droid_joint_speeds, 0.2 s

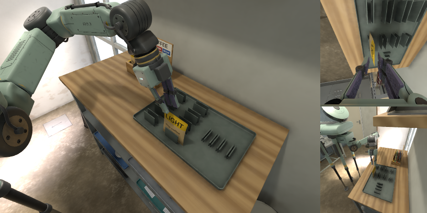R joints -40 104 66 125 -109 -78 11, 567 -248 171, 10 -39 -92, 97 -16 17, 22. Torso joints 618. Base. Camera 268 -412 502, 59 39 -71, 56 -83 2

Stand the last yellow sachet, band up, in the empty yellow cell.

[0.08, -0.08, 0.20, 0.05, 0.20, 0.11, -0.07, 0.82, -0.001, 0.000, 0.000, 0.00]
